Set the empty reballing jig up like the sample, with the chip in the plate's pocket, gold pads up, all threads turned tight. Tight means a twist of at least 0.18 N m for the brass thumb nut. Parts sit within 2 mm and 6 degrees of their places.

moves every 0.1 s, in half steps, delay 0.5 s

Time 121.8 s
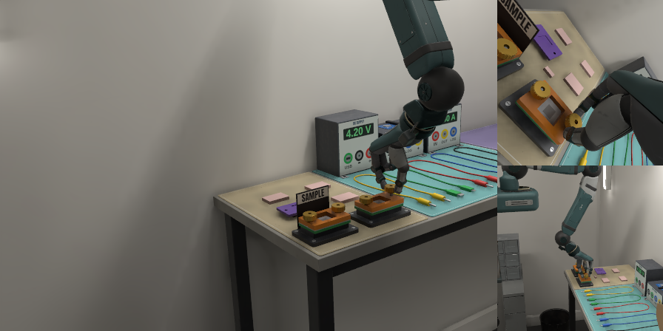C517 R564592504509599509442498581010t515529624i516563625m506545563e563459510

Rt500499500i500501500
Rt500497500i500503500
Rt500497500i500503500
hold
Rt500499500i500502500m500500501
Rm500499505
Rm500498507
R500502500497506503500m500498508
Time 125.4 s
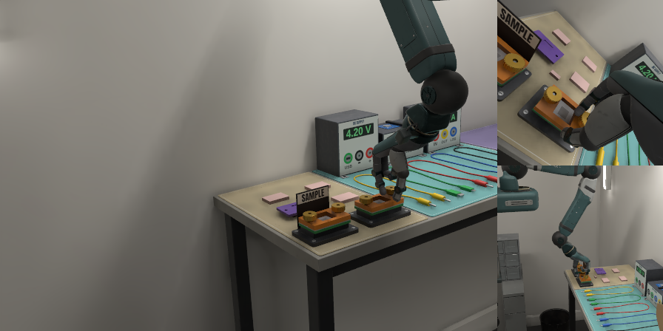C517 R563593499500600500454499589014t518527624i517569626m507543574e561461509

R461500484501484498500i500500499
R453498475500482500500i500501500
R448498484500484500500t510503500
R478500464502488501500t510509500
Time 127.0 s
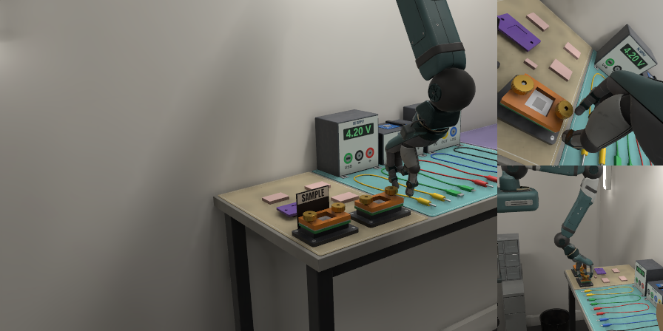C517 R569593507499600500464500593016t515525624i515569626m507543574e570460513

R516500434t507510499
R525498445499498502500t501503499
R511500476t498500500
Rt497498500
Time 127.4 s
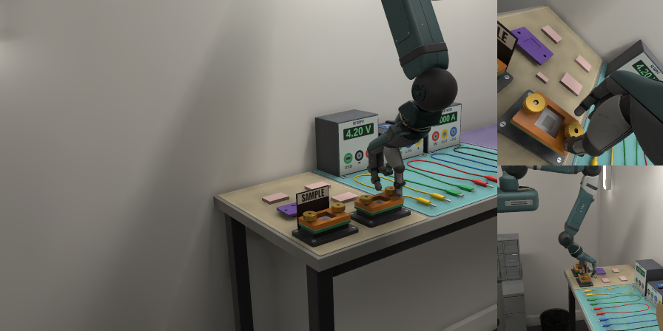C517 R560593506500600500454501589023t510517625i515568625m507543574e563458510

hold
R503500505500502500500
R516498524500508500500
R530500538500516500500
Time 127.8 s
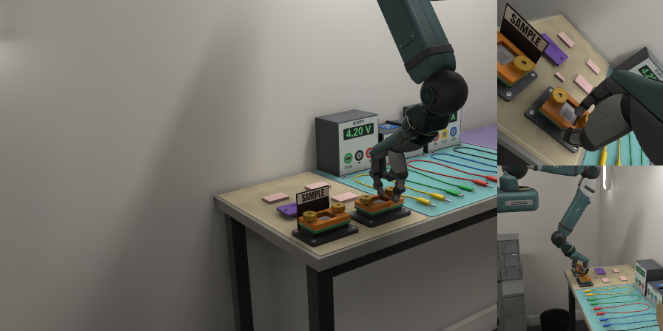C517 R561593496500600500450500587014t518527624i515568625m507543574e559461508

R546500527500520500500
R559500514498522499500
R526500537i499492499
R480500565500502500500i500494499
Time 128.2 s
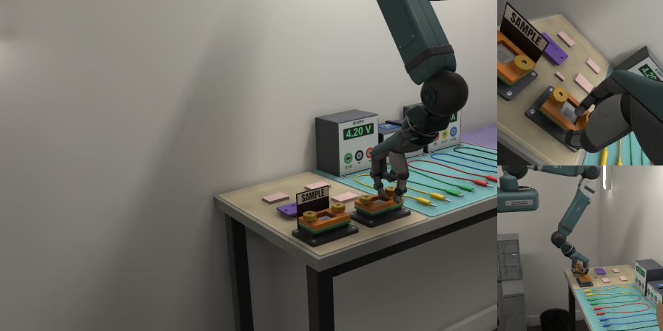C517 R561593497500600500451500587016t516525624i515568625m507543574e559462508

R460500534501492498500i500498500
R462500482500484500500
R453498475502482501500i500501500
R448498486502482501500t509504500
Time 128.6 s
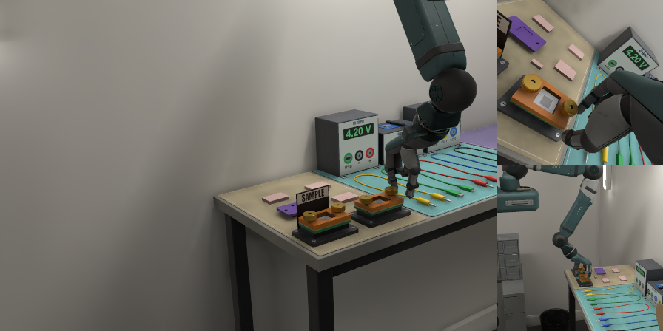C517 R570593503500600499464501593017t516525624i515571626m507543574e569461513

R478500464500488500500t509509500
R520500435t506510499
R540500466499508502500t501503500
R541500517501516502500t498500500
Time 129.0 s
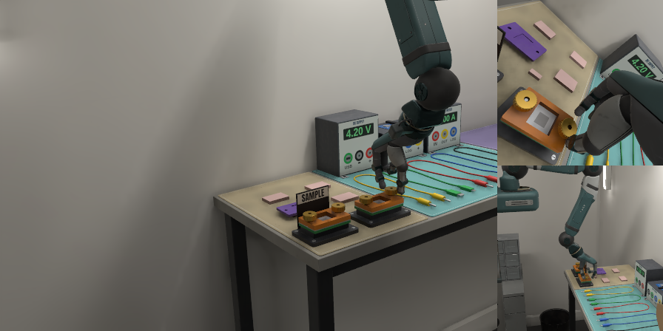C517 R563593507500600500457501590020t507520624i515568625m507543574e566458511

R547500525500520500500t497498500
R557500513498520499500i499496500
R526500537i499491499
R482500566
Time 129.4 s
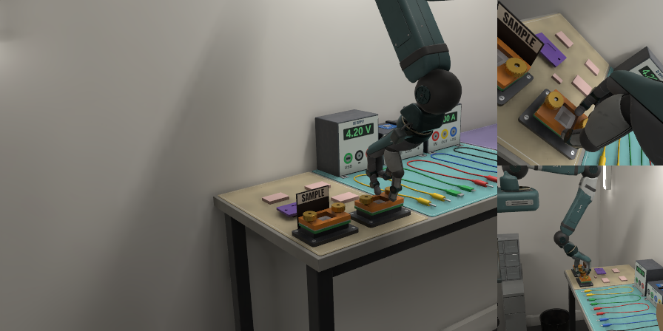C517 R561593498500600500451501587014t518527624i515568625m507543574e559460508

R460500534500492500500i500498500
R460500481500484500500i500501500
R453498475500482500500
R448500486500482500500t510503501
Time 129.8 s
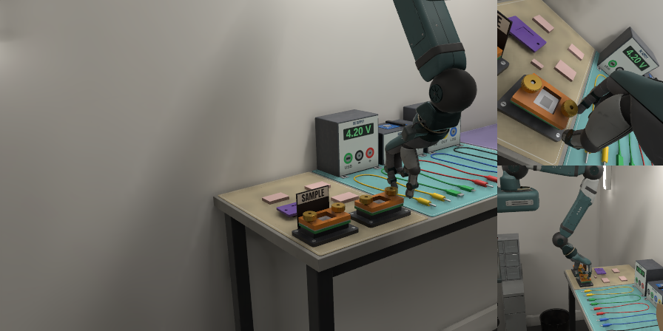C517 R570593503500600500463500593017t515525624i515571626m507543574e569461513

R478500464502488501500t510509500
R521500437t506510499
R541500469499508502500t501503499
R541500517500516500500t498500500
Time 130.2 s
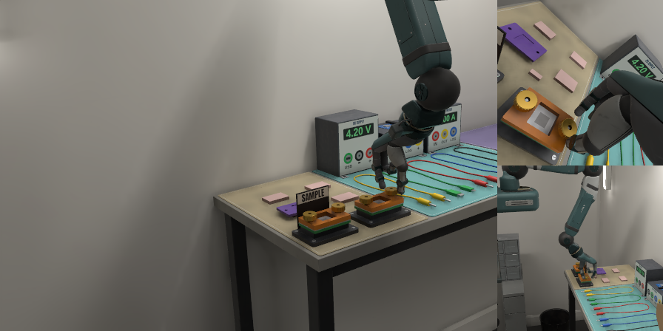C517 R563593507500600500457500590020t507521624i515568625m507543574e566458511

R547500525500520500500t497498500
R557500513498520499500i499495499
R524500537498512499500i500491499
R480500565500502500500
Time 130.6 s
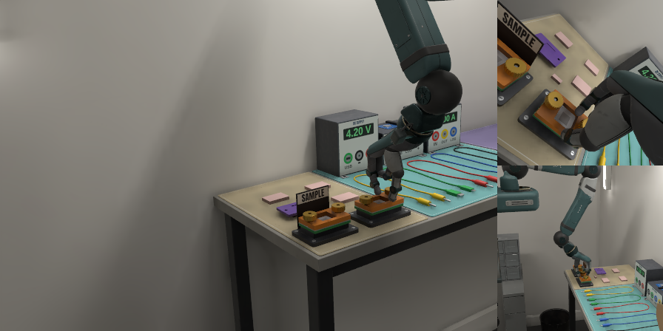C517 R561593498500600500451500587014t518527624i515568625m507543574e559460508

R460500534500492500500i500499500
R462500482500484500500
R455498476500482500500
R444500491500484500500t510503501
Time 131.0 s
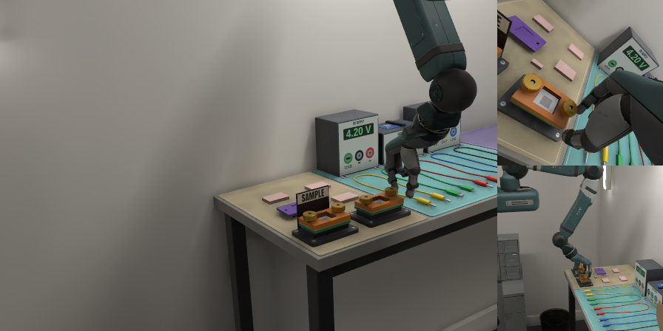C517 R570593503500600500463500593016t515526624i515570625m507543574e569461513

R456500506502490501500t511508500
Rt507511499
Rt501503499
R499498498t498500500
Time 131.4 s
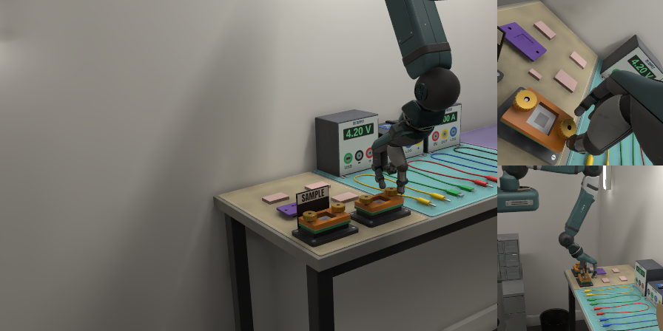C517 R563593507500600500456500590020t507521624i515568625m507543574e566458511

R500500492500500500500
R515500465t498499500
R535500442
R543500467500506500500
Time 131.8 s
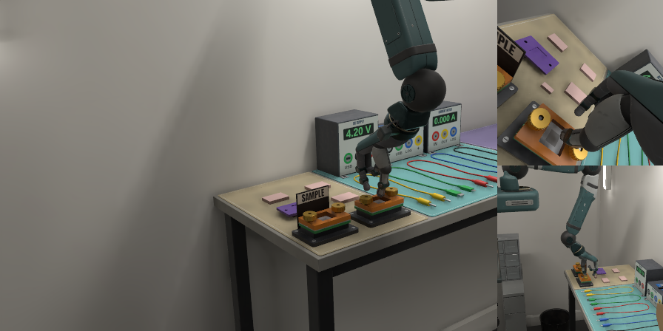C517 R556594507500600500451500587014t518526624i515568625m507543574e560457508

R543500509500516500500
R550500520500520500500
R557502513498520499500
R528500532i499492499
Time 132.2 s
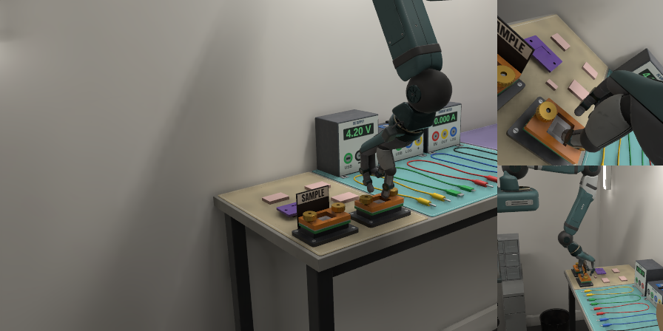C517 R558593502500600500451500587015t516526624i515568625m507543574e559458508

R486500554500502500500i500494499
R461500532500492500500i500499500
R457500491500484500500
R451498483500482500500
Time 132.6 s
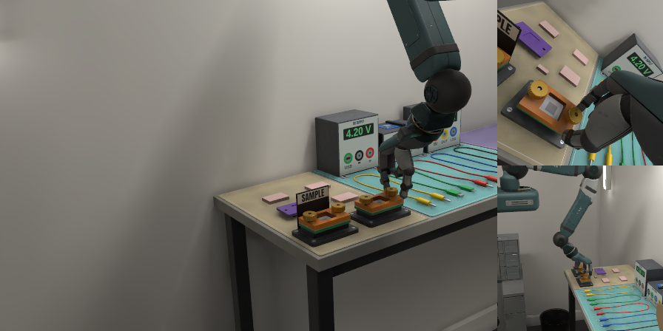C517 R567593502500600500460500592019t516526624i515575626m507543574e566461511

R447498488502482501500t507504500
R476500470502488501500t508508500
R514500446t504509499
R538500470499508502500t501502500
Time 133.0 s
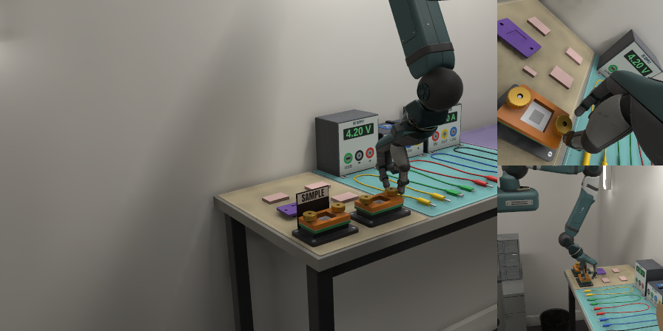C517 R565594508500600500460500592017t510524624i515568625m507543574e568458512

R543500509499516502500t499500500
R549500519500520500500t498498500
R557500513498520499500
R528500532t499499500i500492499
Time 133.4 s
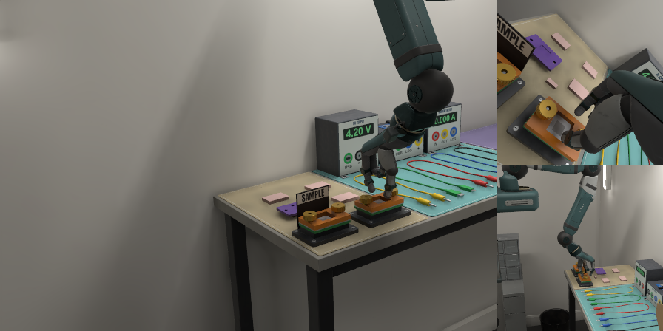C517 R558593502501600500450500587016t516525624i515568625m507543574e560458508

R487500555500502500500i500494499
R462500530501492498500i500499500
R457500489500484500500
R451500481500482500500
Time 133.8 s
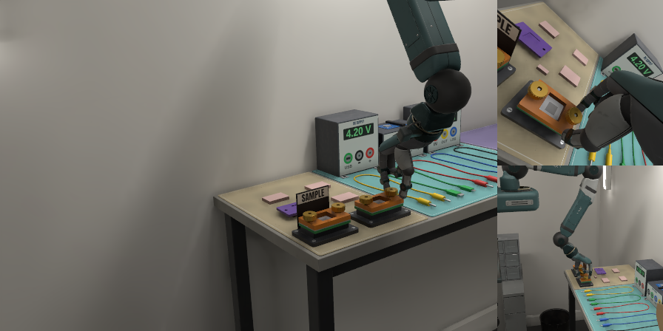C517 R567593502500600500461500592018t516526624i515575626m507543574e566461511

R447500488500482500500t508504500
R474500469502488501500t510508500
R514500448t506509499
R538498470499508502500t501502500
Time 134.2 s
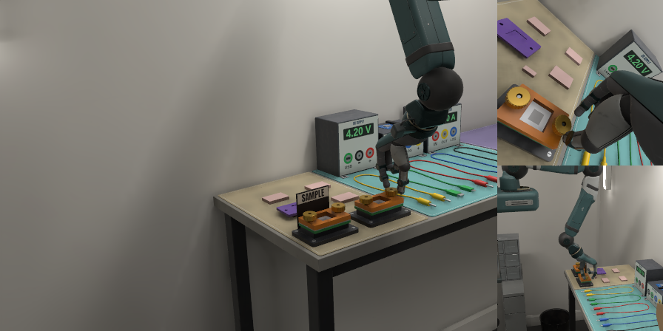C517 R565593508500600500460500592017t510524624i515567625m507543574e568458512

R546498508499518502500t498500500
R550500520500520500500
R555502511498520499500t498499500
R535500517i499491498
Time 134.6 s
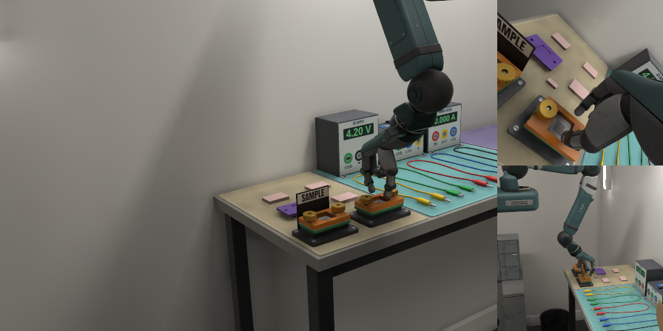C517 R558594502501600500450500587016t516525624i515568626m507543574e559458508

R503500530501502498500i500493498
R488500526501494496500i500499500
R489500509504488495500
R490500497505482491500
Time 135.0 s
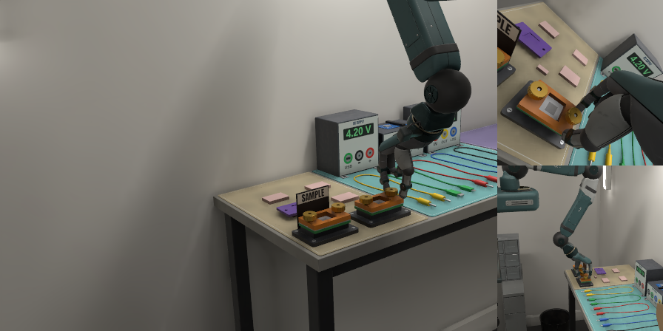C517 R567593502500600501460499592018t516526624i515575626m507543574e566461511

R488502490507476490500
R484502491508474488500
R482502490508472488500
R484500491508474488500
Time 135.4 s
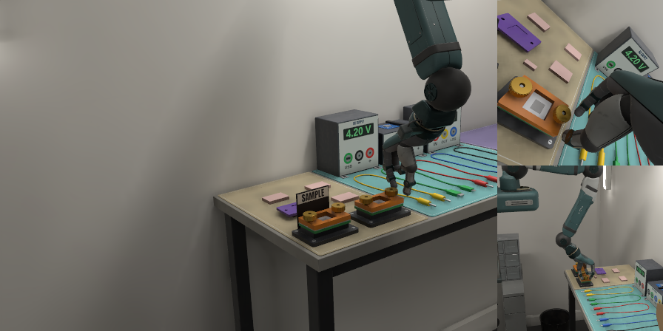C517 R568593507502600501461500592015t515526624i515567625m507543574e570459513

R488500492507476490500
R489500495505482491500
R491500495504488495500
hold
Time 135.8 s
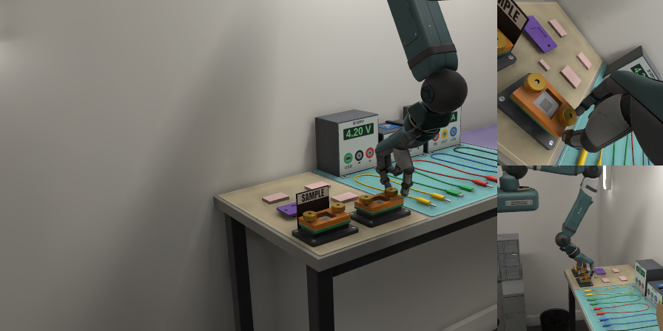C517 R566594505509599507445499584015t515525624i515568626m507543574e566460512

hold
R500500500500500500500
hold
Rt500505500i500494500
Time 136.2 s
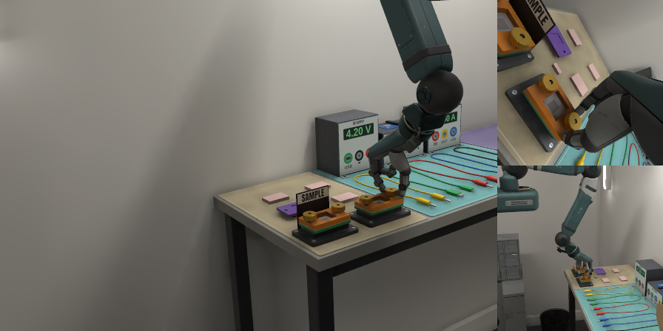C517 R564594504515598514432500574015t515525624i515568626m507543574e562460510

hold
Ri500494500
Rt500501500i500497499
Rt501516495i503483494m500500498
Rt503530488i506469486m500500497
Rt505540480i508460478
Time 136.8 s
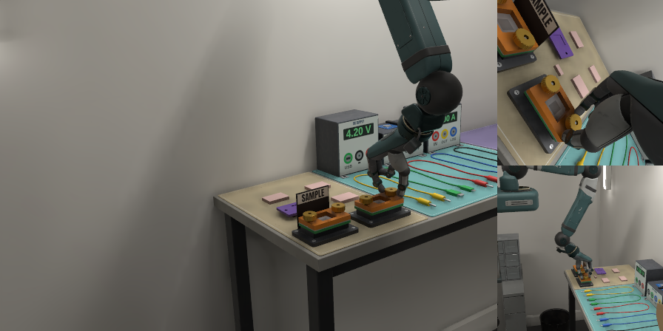C517 R563594504515598514431500573014t515526624i515567626m507543574e561460509

R502500501497506503500i508461479m500500497
R501500502494514506500m500500497
R503498503492522512500i508461478m500500497
R503498503489528515500m500500497
R503500503488530517500
R505500504488532517500m500500497
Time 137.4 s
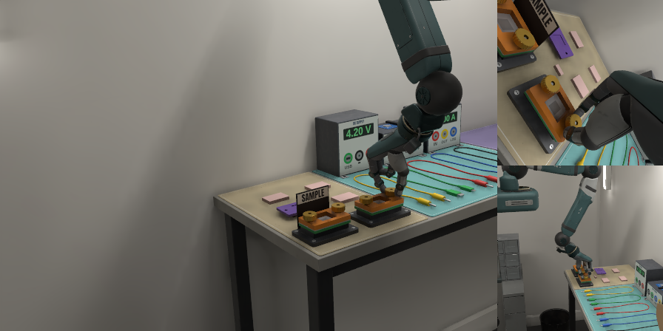C517 R563594504515598514431500573008t516531624i515563625m507544572e561460509

R508498502490532518500
R508498502492530519500i507462479m500500497
R508500502492530519500
R508500502492532519500t512538481m500501498
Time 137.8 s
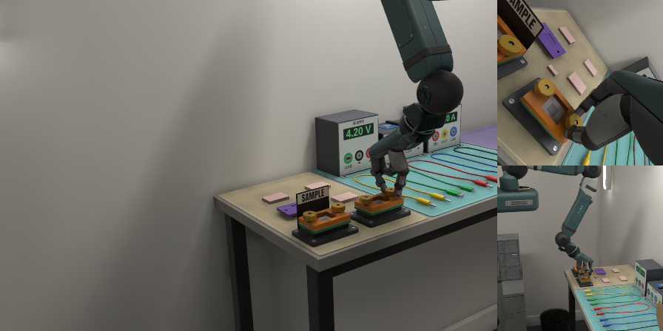C517 R563594504508599507443499582008t514531624i516563625m507544568e563460510

R508500500494532521500
R510500501495530522500
R511500499497530522500t514539481m500501499
R509502499499530523500
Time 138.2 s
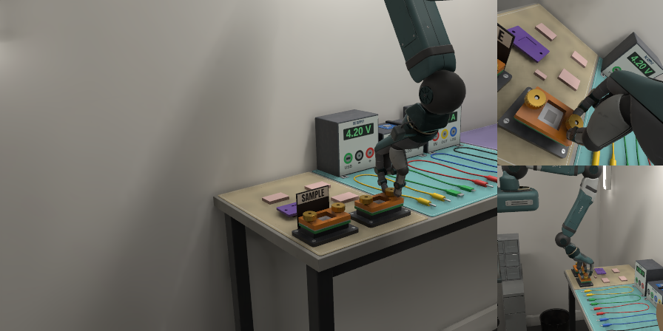C517 R563594504495600499464499593007t510531623i517562625m507544565e565460511

R509502499499528523500t515539480
R511502497501528523500
R511502497503526524500t517538480i506462479
R509502497503524524500
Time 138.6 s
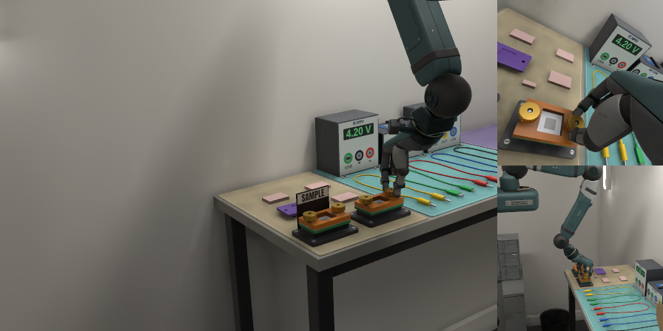C517 R563594504479598497486500599007t509531623i517562625m507545564e567463512

R507504498500520519500
R509502499500514513500
R508502500502508507500t518537481i507461478
R506502500
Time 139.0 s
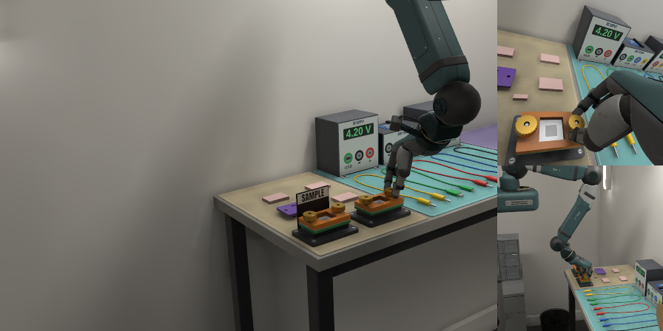C517 R564594504463593503507499600008t509532623i517563625m507545563e569468512

hold
Rt519537481
Rt516532485i506465482
Rt508514496i502484495
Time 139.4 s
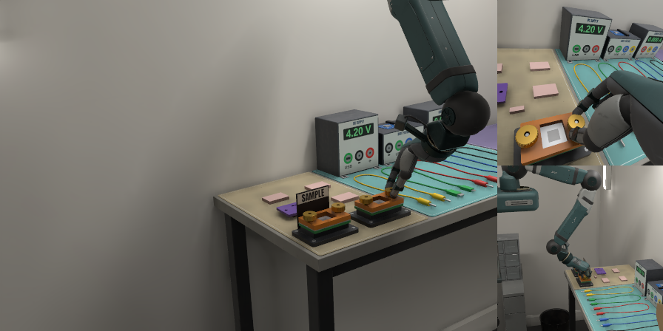C517 R564594504451587510520500598007t508533622i517564626m507545563e570473511

Rt499499500i500501500
R506502502499498496500t499498500i500503500
R504502501499492489500t499496500i499504500
R501500502499484483500t502493500i499505499m500499504
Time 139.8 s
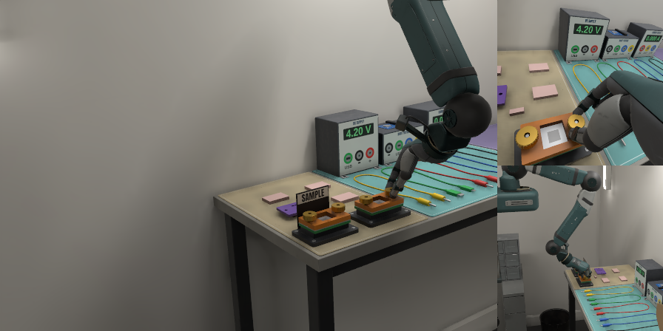C517 R564594504450586511521500598007t509533622i517564626m507545563e570474511

R499500502498478479500t504493501i499504499m500498507
R497500503497476476500t505493502i499501500m500498507
R495498503497474476500t504497502i499499500m499499507
R495498503501472475500m499500505
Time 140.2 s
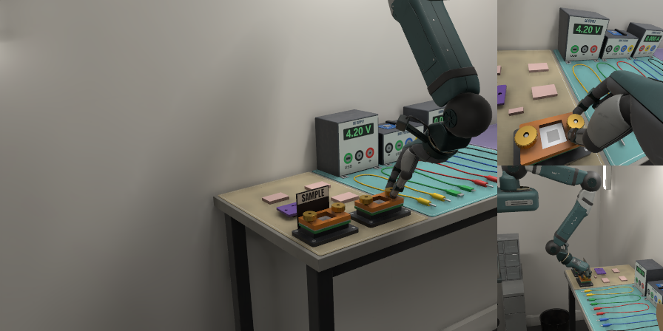C517 R564594504451587510520500598010t509531623i517566626m507545563e570474511

R496498501503470478500t501502500m500500502
R496498501503470478500m500501502
R496498501503470478500
R496498501505470478500
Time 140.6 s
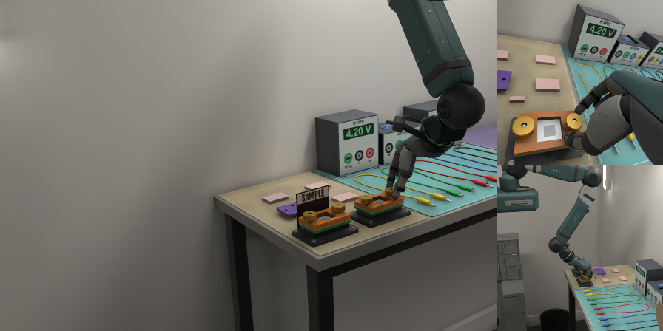C517 R564594504464593503506499600018t513524624i516571625m507543569e570468512

R496500499506470481500m500500501
R496500499506470481500
R496500499508470481500
R496500499510468482500
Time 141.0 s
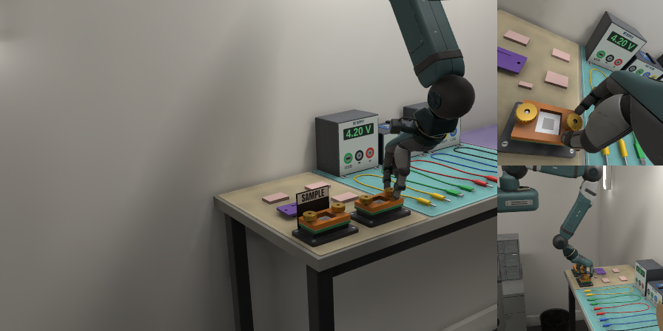C517 R564594504481598498484499599018t515524625i515569625m506543573e568463512

R497500497510468482500
R497500497512470483500
R497500497511472485500
R497500497510476488500
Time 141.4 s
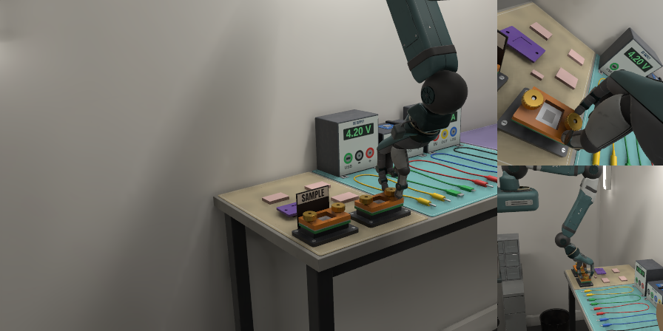C517 R564594504496600499462500593017t515524624i515569625m506544574e566460511

R496500499507482492500
R498500499504490495500
hold
hold
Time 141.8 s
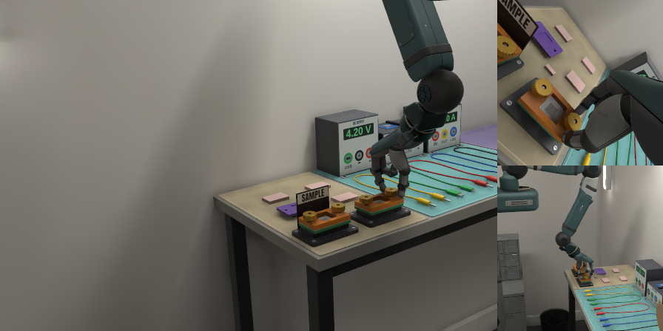C517 R564594504510599508442499581017t515524624i515569625m506544574e563460510

Rt500505500i500495500
hold
Ri500495500
Rt500504500i500495500
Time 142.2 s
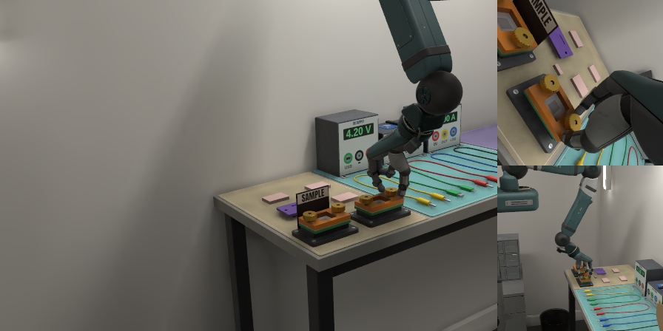C517 R564594504515598515431500572017t515524624i515569625m506544574e562460509

Rt500504499i500495499
Rt501519494i503480493m500500498
Rt503534485i506467484m500500497
Rt505540480i508462479
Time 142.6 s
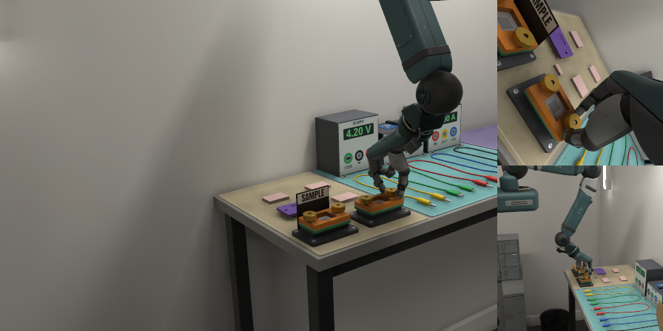C517 R564594504515598515431500572012t515528624i515566626m506544574e562460509

R500500500499502502500m500500497
R500498500496510505500i508462479m500500497
R501498502493516508500i508462479m500500497
R503500503490524512500m500500497
R503498503489528515500
R503498503488530517500m500500497
R506500502488532517500
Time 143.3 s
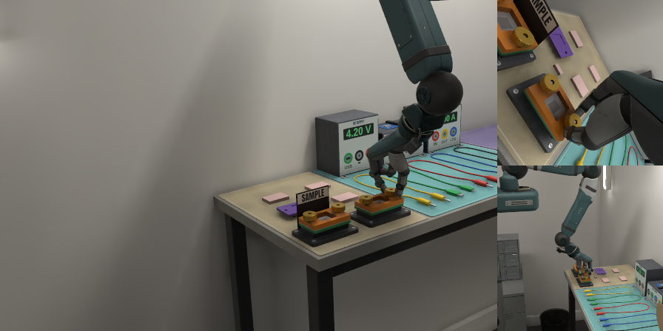C517 R564594504515598515432500573008t516531624i515563625m506544571e562461509

R506500502490532518500t509539480m500500497
R508500502492532519500
R508500502492532519500t513539480m500501498
R508500500494532521500
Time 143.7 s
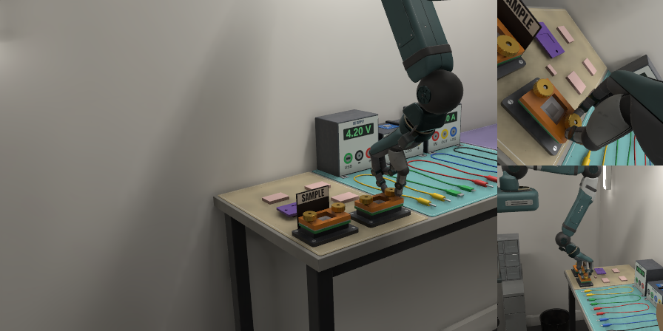C517 R564594504508600506444499583008t513531624i516563625m507544568e563460510

R510500501495532522500
R511500499495530522500t517538481m500500499
R511502499495530522500
R511502499497530522500t520538481
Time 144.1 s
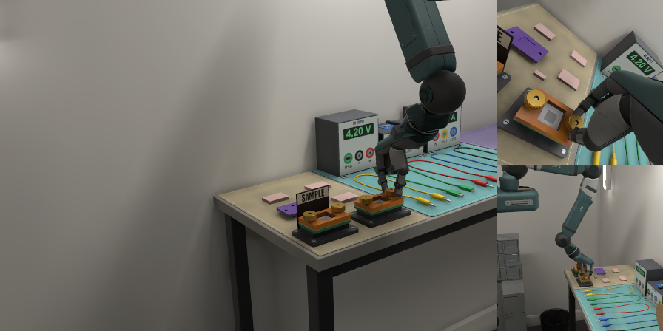C517 R563594504494600499465499594007t508531623i516563625m507544565e565461511

R511502497501528523500
R511504497501528523500t522538481
R513504498501526523500
R511504497502524521500t522537480
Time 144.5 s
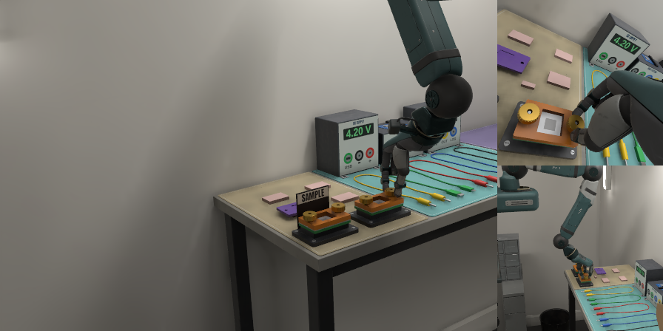C517 R563594504478597498487499599006t505533622i517562625m507545564e567463512

R509504499503518518500
R502504499503512511500
Rt521537481
hold
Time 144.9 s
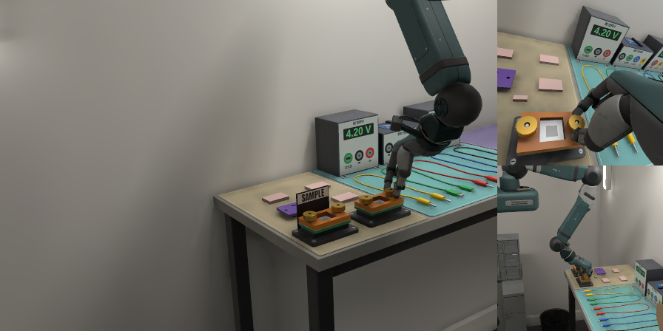C517 R564594504461592504508499600006t505533622i517563625m507545563e569469512

hold
Rt514523492i503475490
R500500500t503504499i500495499
R500482500t500498500i500502500
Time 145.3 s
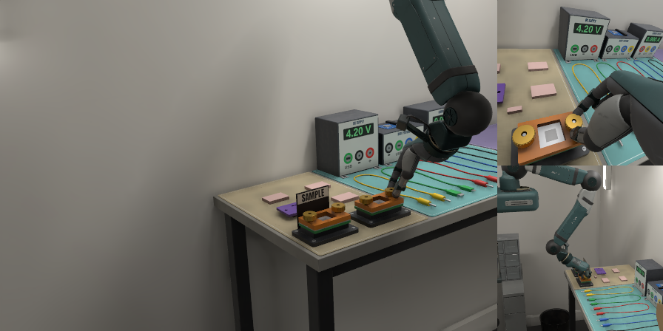C517 R565594504451587510521500598005t507534622i517564626m507545563e571474512

R502458499501502502500t500496500i500503500
R507438492504508507500t502491500i500507499m500500502
R513430483506512514500t504478502i499519500m500499506
R516436476508518521500t506479502
R517444472509520526500t506485502m500500506
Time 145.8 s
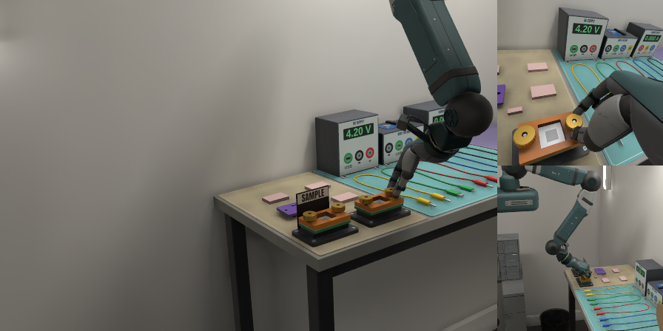C517 R565594504451586511521500598006t507534622i517565626m507545563e571474511

R518450470510520528500m500500506
R517454472511518526500
R515466477508514521500t501499500
R509476484505510516500m500500502
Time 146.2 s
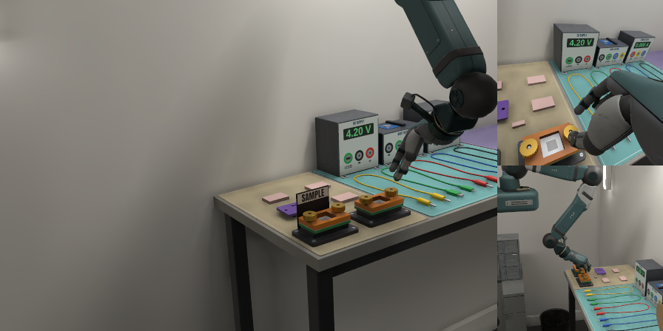C517 R566582502447583515526499597019t508525623i516573626m507544565e571467513

R504488493
R501496498501502502500
hold
hold
